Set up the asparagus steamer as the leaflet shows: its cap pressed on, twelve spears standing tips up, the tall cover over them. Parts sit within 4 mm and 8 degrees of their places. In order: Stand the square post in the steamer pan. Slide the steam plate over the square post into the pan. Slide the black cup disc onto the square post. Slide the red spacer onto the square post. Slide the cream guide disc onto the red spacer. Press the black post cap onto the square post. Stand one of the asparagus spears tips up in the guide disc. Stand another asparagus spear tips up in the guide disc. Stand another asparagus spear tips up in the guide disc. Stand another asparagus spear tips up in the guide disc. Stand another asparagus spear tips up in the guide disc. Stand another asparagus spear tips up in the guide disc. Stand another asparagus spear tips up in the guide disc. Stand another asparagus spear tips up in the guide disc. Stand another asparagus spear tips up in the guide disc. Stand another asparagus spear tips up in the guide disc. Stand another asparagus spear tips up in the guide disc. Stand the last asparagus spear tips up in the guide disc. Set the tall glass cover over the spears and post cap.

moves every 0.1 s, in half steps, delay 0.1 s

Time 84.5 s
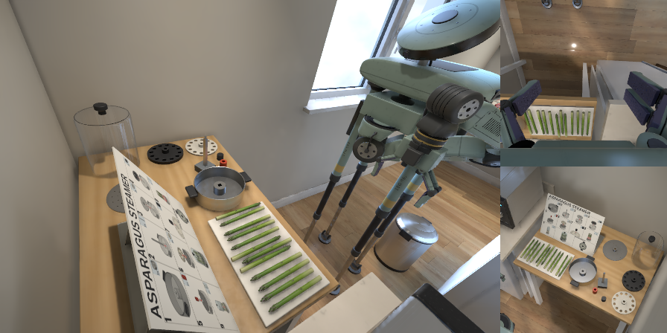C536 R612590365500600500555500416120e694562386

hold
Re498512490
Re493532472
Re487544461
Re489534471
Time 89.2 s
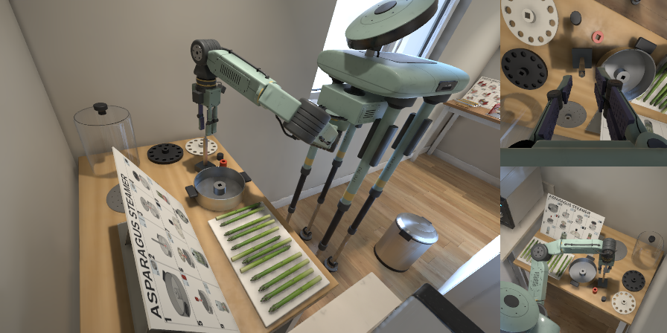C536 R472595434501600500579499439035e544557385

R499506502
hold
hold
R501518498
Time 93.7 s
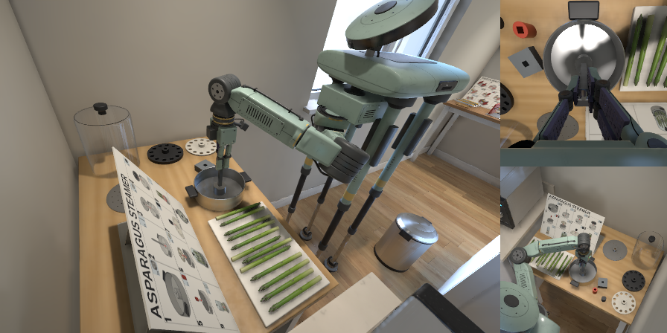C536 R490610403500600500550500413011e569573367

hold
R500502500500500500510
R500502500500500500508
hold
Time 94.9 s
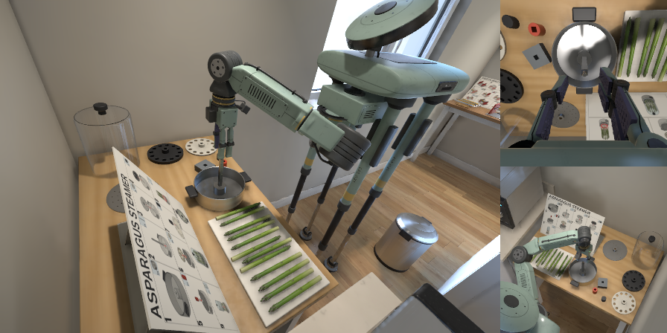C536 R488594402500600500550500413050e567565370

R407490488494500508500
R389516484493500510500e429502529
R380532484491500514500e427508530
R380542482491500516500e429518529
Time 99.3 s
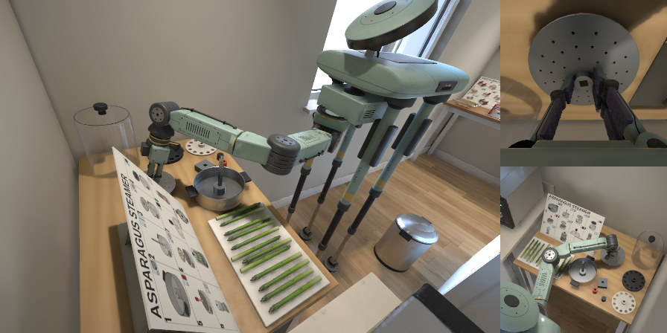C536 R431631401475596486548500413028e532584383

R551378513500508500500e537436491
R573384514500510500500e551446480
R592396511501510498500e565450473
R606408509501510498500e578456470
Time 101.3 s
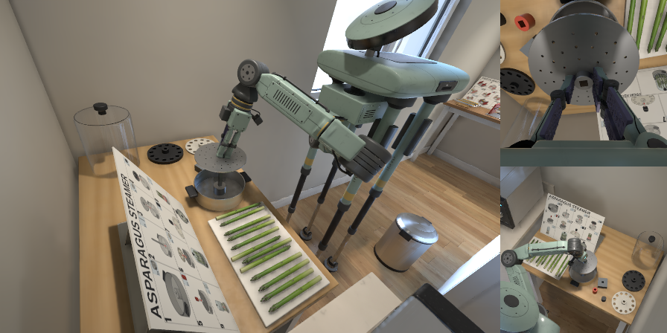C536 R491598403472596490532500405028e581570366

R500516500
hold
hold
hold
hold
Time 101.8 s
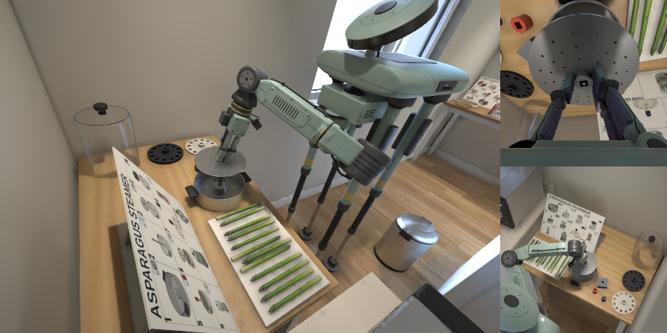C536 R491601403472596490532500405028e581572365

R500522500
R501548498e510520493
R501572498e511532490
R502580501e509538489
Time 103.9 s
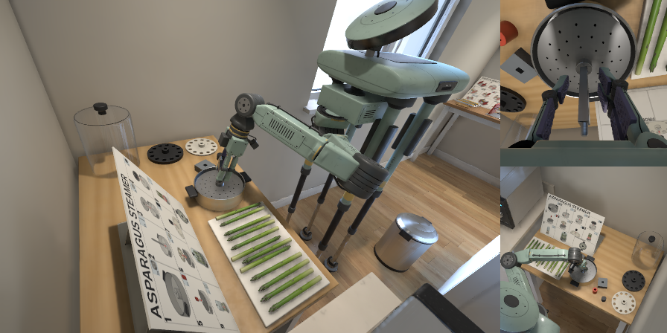C536 R491616403472596490532500405046e583579363

R496392505e483446518
R486410511e476452520
R468436527501500498500e453454525
R443462548503500495500e426458532
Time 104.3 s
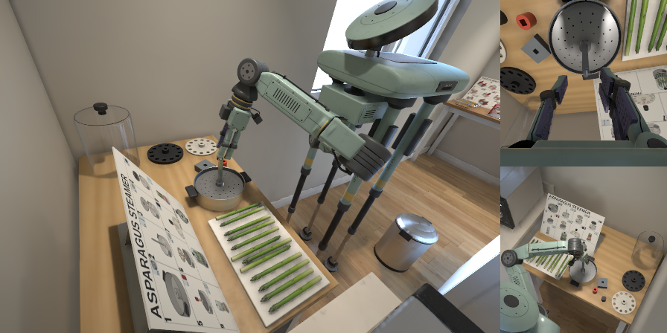C536 R490594404472595490533500405050e580568367

R419488566502500492500e400464540
R408510576502500490500e385476548
R404524579503500488500e383488554
R404534579505500489500e385500559
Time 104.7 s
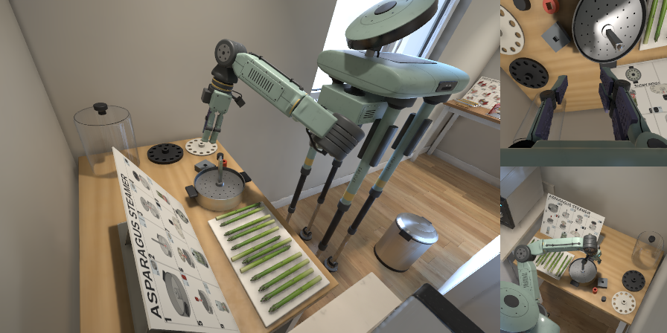C536 R474590416478597492532500405050e560560375

R401542580505500489500e386510566
R405548577505500489500e392520572
R408552576505500489500e398526578
R408558576503500488500e401534586
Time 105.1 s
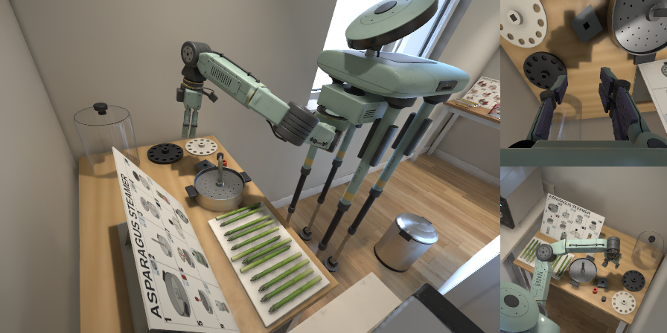C536 R454598433487599496533500405050e536562389

R409564573503500488500e406540593
R413572570504500491500e417546594
R421582561503500493500e430550589
R436590548503500495500e450552571
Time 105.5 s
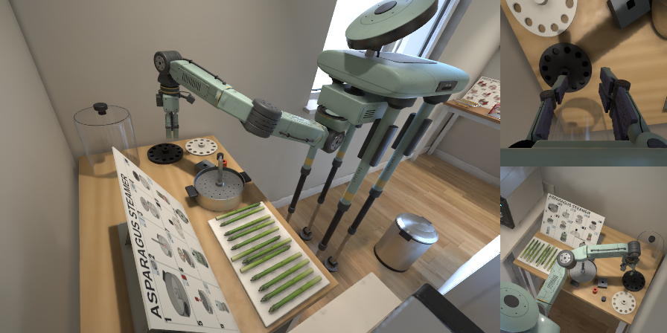C536 R436610448497600499533500405050e516569409

R459584532e467546542
R480570515e483536512
R495544502499500502500e496520494
R499520497
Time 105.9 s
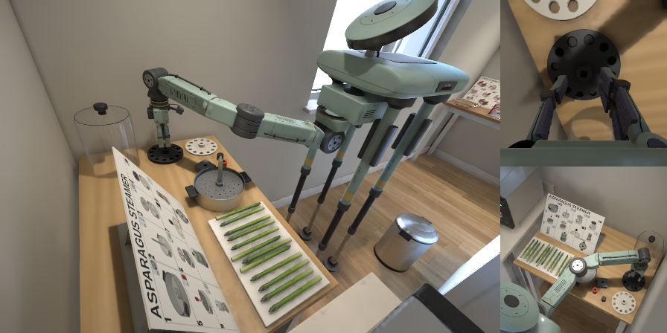C536 R426627456501600500533500405050e508579420

hold
R500502500
hold
R500508500
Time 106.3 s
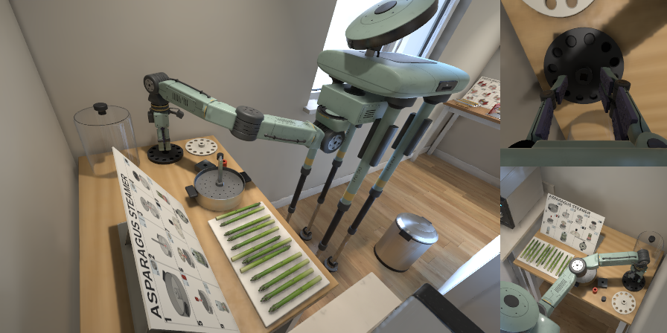C536 R426629456500600500533500405050e508580419

R500522500
R502530501
R502528501
R502520501502500501470
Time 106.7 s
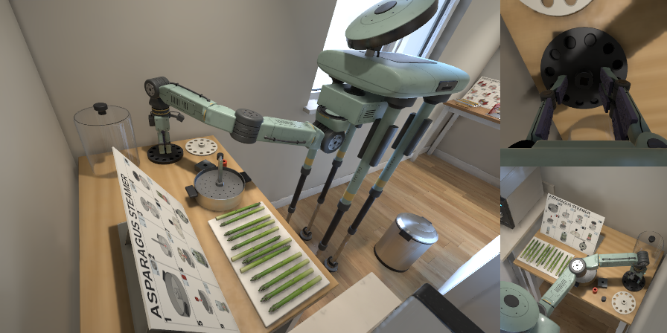C536 R426634456500600500533500405050e508582418

R501512498
R501504498500500500500
R500500500
hold
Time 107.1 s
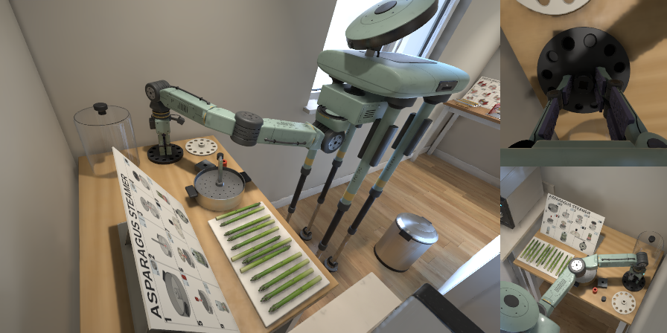C536 R426636456500600500533500405031e508583417

hold
hold
hold
R501476498
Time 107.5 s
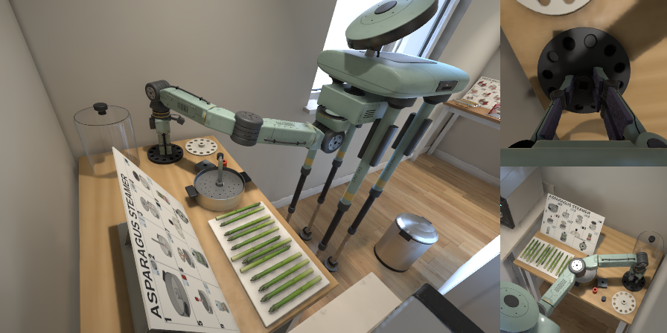C536 R426636456500600500533500405028e508583417

R506448492
R524422471500496500500e522456475
R544410452500492500500e538446451
R560408433500486500500e551448433
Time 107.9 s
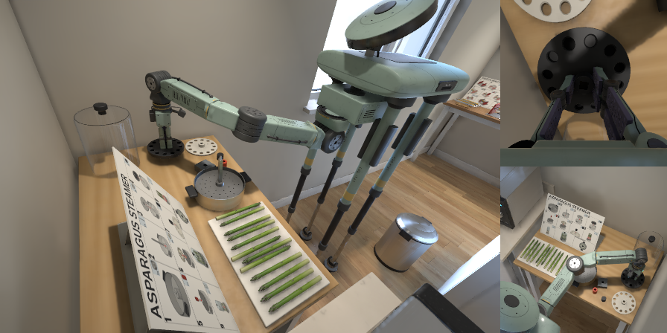C536 R430625452499600500534500406028e510578415

R570412424501482498500e560452426
R578420421501482498500e567456425
R582426421501482498500e572460430
R585430420501482498500e579462433
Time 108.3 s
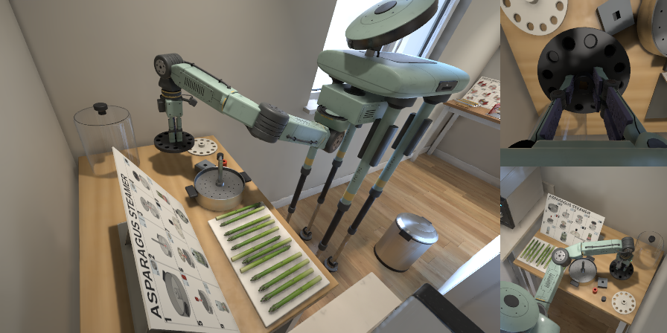C536 R445607436499600500545501411028e522568400

R591432417499480497500e587464436
R596438421499480497500e588468442
R597444423501482498500e593472446
R601452423501486498500e600478449
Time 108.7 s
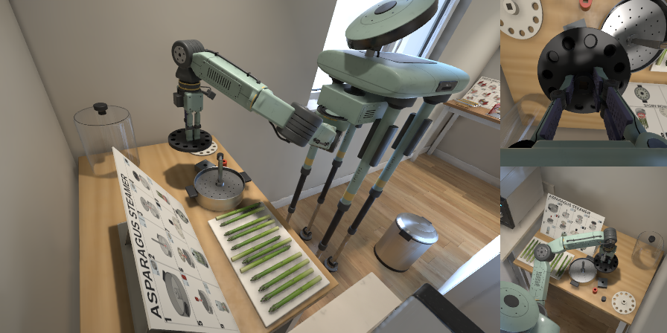C536 R464593420499600500557500418028e540561386

R605462425501488498500e603488453
R595484436e593502457
R577506452e576510464
R548526472
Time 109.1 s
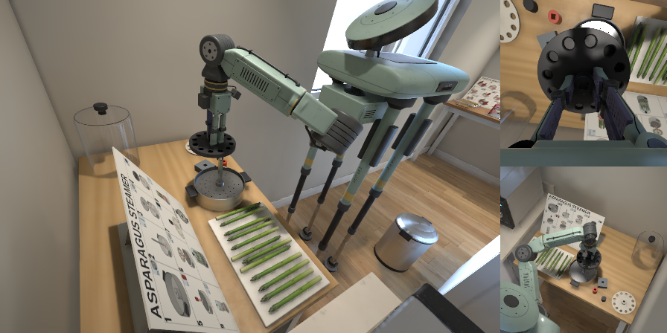C536 R484588405499600500563501422028e562558376

R525536485
R509526495
hold
R499498502500498500500
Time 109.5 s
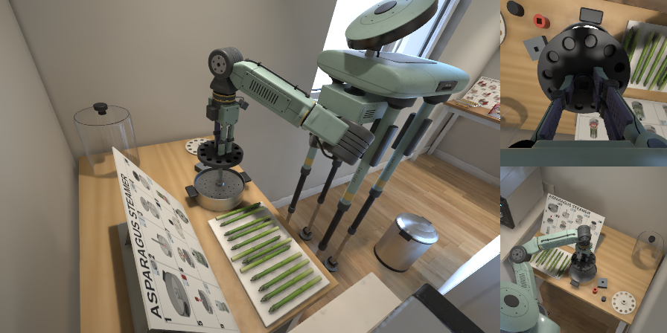C536 R489593402500600500563500422028e569562371

hold
hold
R501510498500502500500
R503520499500504500500
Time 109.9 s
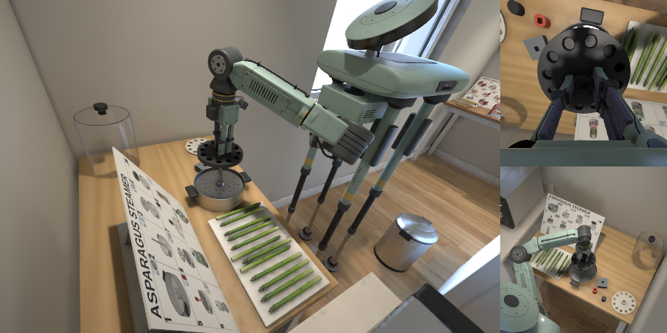C536 R489593403500600500563500423028e569562372

R502526501
R502524501
R500516500
hold
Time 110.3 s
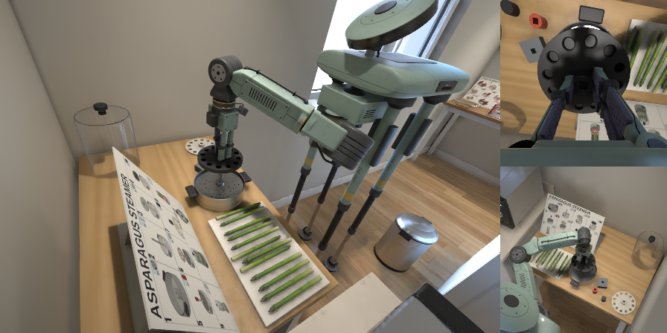C536 R489599403500600500562500422028e569564370

hold
hold
R502518501
R504540502500498500500e508514493
R504560502e509522489
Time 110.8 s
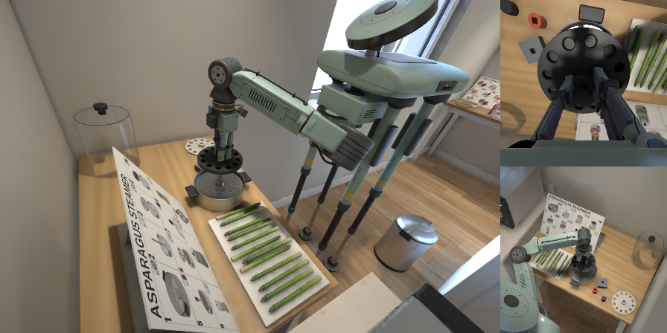C536 R489600403500600500562500422028e569566370

R504568500500498500500e508528488
R503568499e506532487
R500562500e502528490
R500546500
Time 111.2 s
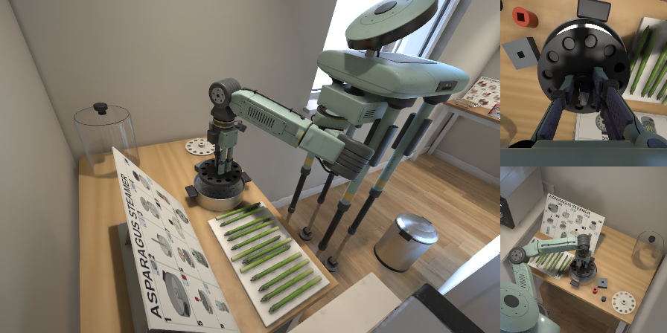C536 R490614403500600500563500422028e571571367

R500534500
R500514500
R500504500
hold
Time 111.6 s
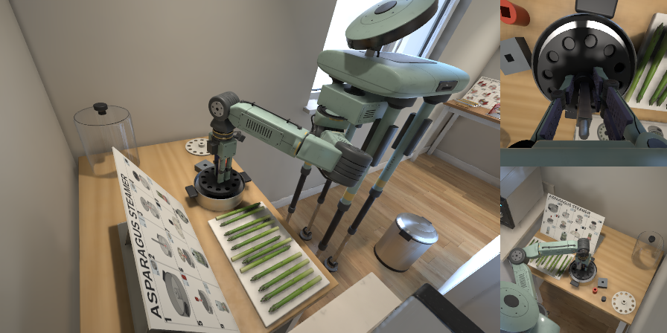C536 R490622403500600500563500423028e571575366

hold
R500502500500500500510
R500502500500500500508
hold
hold
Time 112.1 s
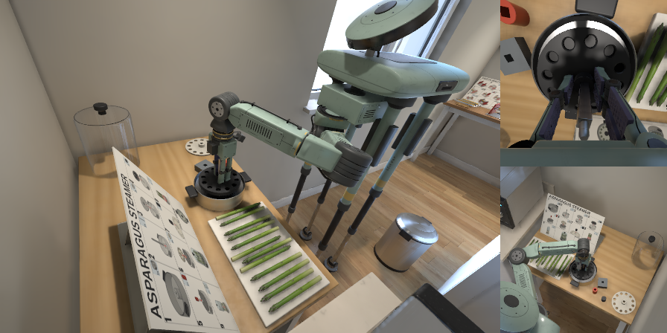C536 R490622403500600500563500423035e571575366

R500486500500500500510
R500462500
R500430500
R500402500e496450518
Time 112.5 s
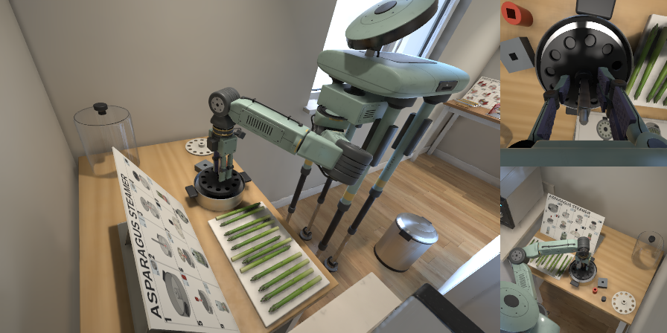C536 R490617403500600500563500423046e571574366

R502394505500500500504e494444523
R504398511e494448523
R510424527
R517458550
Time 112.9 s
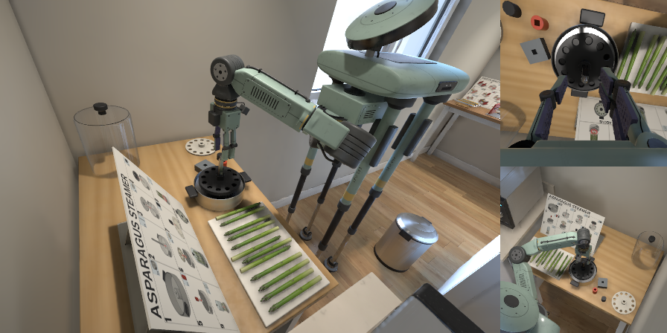C536 R490595404499600500563501423050e570563370

R519502579
R513540601e475494511
R503574607e462502511
R492592598e451512511
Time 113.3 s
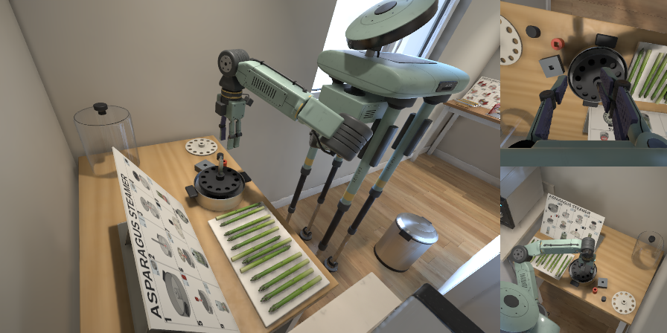C536 R493598422500600500563500423050e567560373

R486602584
R482606567e433558502
R484594545e444568496
R489576524
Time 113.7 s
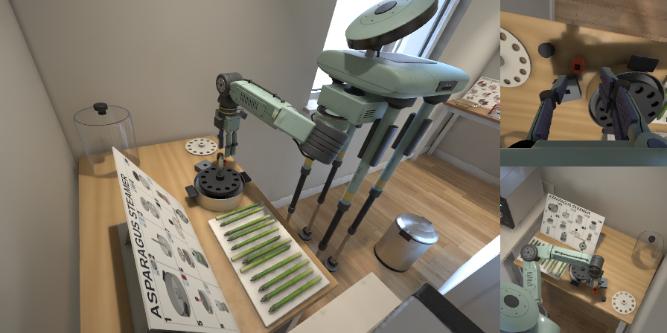C536 R490619438500600500563499422050e556565375

R497544507
R500520500
R500506500
hold
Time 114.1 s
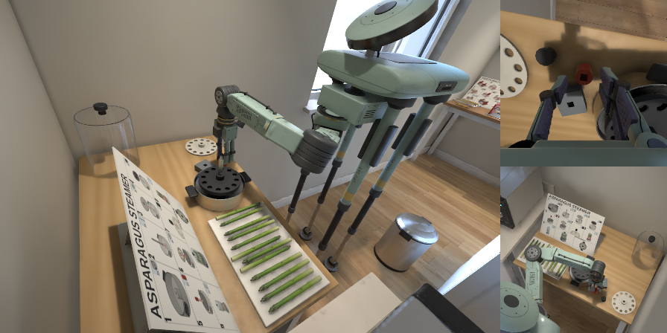C536 R490628440500600500563500423050e551573374

hold
R500516500
R500532500
R502538501
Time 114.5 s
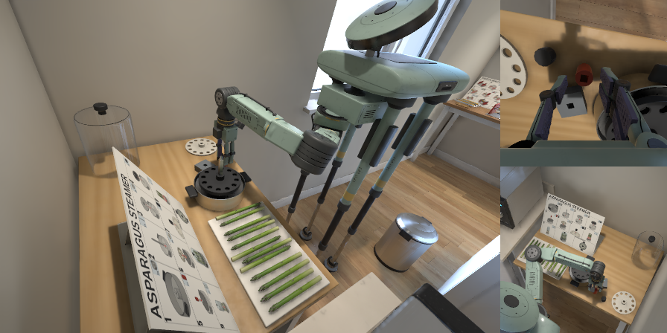C536 R490630440500600500563500423050e551573374

R502532501498500499469
R502520501
R500508500
hold
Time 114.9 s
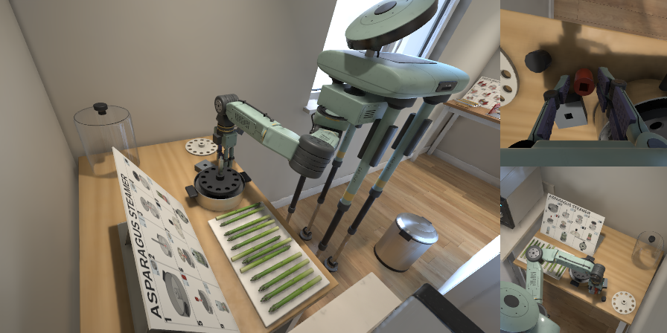C536 R490635440500600499563499423039e550576373

hold
hold
R500478500
R500452496e507476503
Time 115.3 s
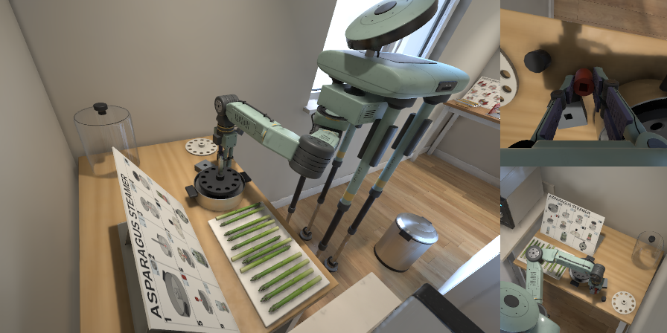C536 R490635440500600499563499423028e550576373

R498426486e517466501
R496408470e523462502
R493398453e529464500
R494398438e531466499
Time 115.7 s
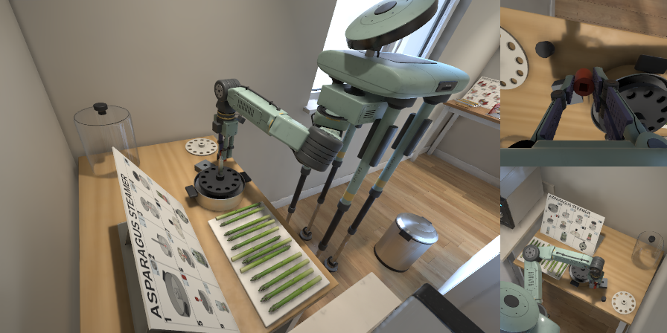C536 R489619435500600500563500423027e553570374

R495400425e534470498
R496404417498498499500e534472498
R499416411e534476498
R501426408e531478499
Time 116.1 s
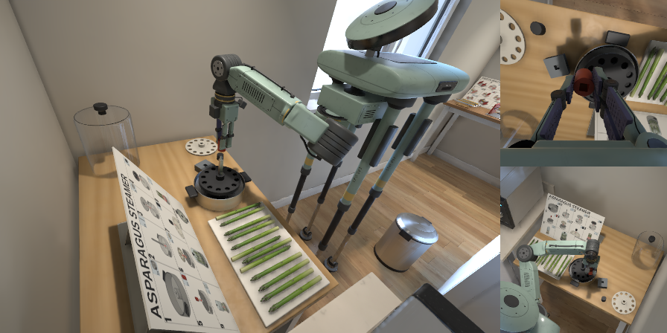C536 R488598420500600500564500423027e560564373

R504452420
R503476435
R501506459
R501526478
